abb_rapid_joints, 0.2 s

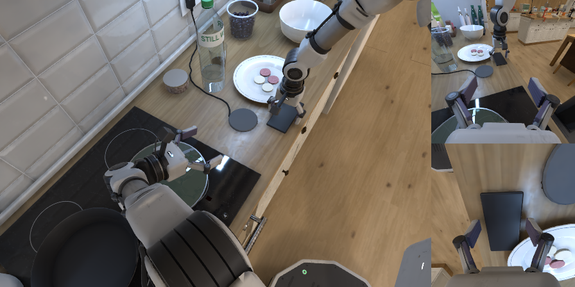R joints 128 29 103 -41 -27 -76, 520 -414 15, 0 0 -100, 100 -1 0, 86. L joints 109 -16 58 80 -87 -131, 607 -111 172, -33 -91 -26, -94 34 0, 96. Torso joints 703. Camera 373 155 729, 33 -42 -85, -83 -55 -5
T_ROB_R: MoveAbsJ [127.9,28.9,102.5,-40.6,-27.3,-75.8], vmax, fine, tool0;
T_ROB_R: g_MoveTo 86.0;
T_ROB_L: MoveAbsJ [108.6,-16.5,58.1,79.7,-86.8,-131.0], vmax, fine, tool0;
T_ROB_L: g_MoveTo 96.0;
Set_torso [703.0];

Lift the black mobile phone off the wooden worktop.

T_ROB_R: MoveAbsJ [127.1,29.0,102.4,-41.0,-26.3,-75.7], vmax, fine, tool0;
T_ROB_L: MoveAbsJ [108.6,-16.5,58.2,79.7,-86.8,-131.1], vmax, fine, tool0;
